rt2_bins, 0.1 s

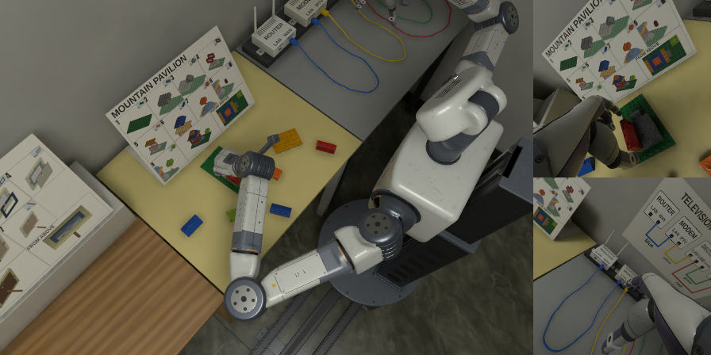R 402 -399 255, 0 0 -100, 100 0 0, 96, tips 15 -12 123, 21 106 124, 4 106 125, -13 107 122, -28 104 102. L 514 215 85, 2 -1 -100, -100 4 -2, 51, tips 15 -2 124, 15 -92 125, 6 -44 74, -10 -41 64, -22 -40 57. Base. Camera 148 585 1252, 21 -32 -92, -83 -56 0

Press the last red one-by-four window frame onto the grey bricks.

0 128 128 128 128 128 128 0 128 128 128 128 128 128 128 128 128 128 128 128 128 128 128 119 115 131 128 128 133 109 128 128 128 128 128 128 128 128 128 128 128 128 127 128 129 128 128 128
